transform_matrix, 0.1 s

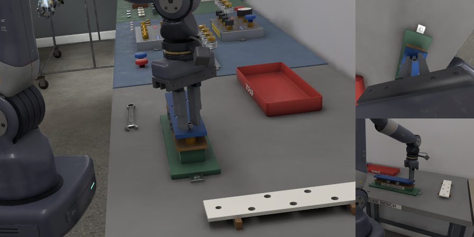R 433 -47 91, 0 0 -100, -65 -76 0, 19. Base. Camera 620 -1034 454, -19 92 -34, 98 17 -9
matrix: 0.761 -0.649 0.001 0.433 -0.649 -0.761 0.002 -0.047 0.000 -0.002 -1.000 0.091; gripper: 0.019
base: 0.000 0.000 0.000

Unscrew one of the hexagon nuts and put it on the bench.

matrix: 0.377 -0.926 0.002 0.433 -0.926 -0.377 0.001 -0.047 0.000 -0.002 -1.000 0.091
